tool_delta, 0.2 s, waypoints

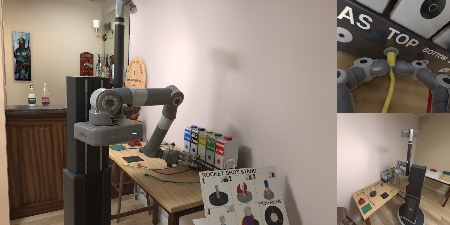R 164 576 1637, 91 34 22, 38 -49 -79, 8, tips 0 -20 158, 30 95 176, 0 11 160, -30 94 176. Base. Camera 622, 1 15 99, 100 -5 0

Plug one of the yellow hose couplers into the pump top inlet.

R507500510499500500492t500518489i500500500m500473480r500500500 B500500500
